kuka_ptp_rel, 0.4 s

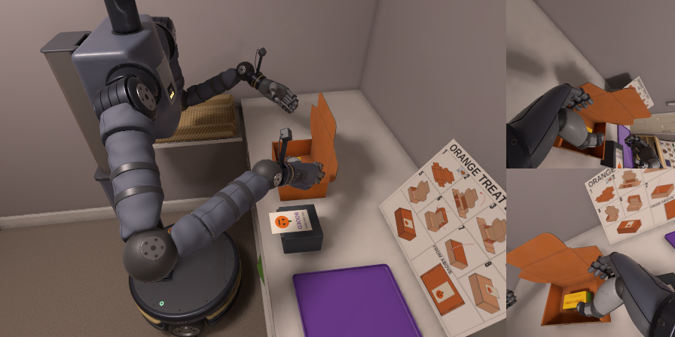R joints 22 65 -41 122 53 -30 94, 492 -159 992, 10 88 -47, 94 -24 -24, 62, tips 15 8 124, 21 85 125, 4 85 126, -13 86 122, -28 88 109. L joints -4 21 4 122 62 -57 71, 489 146 1019, 21 -97 -11, -88 -24 42, 60, tips 15 -9 124, 21 -84 125, 4 -84 125, -12 -85 122, -28 -87 110. Torso joints 753. Base. Camera 316 -847 1602, 3 74 -67, 100 -7 -3

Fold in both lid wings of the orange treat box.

R: PTP_REL {A1 -0.04, A2 3.67, A3 -2.96, A4 -4.13, A5 22.92, A6 14.03, A7 -8.75}
R: GRIP(61.9)
L: GRIP(59.3)
